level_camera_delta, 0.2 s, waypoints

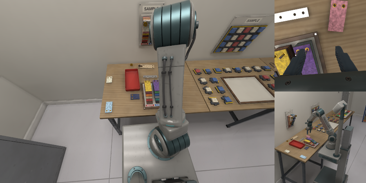R 204 566 540, 1 99 10, 100 0 -7, 59. Base. Head -5 56. Camera 694, 0 83 56, 100 0 0

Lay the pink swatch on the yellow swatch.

R550551548500509500500 B501500500 E499500
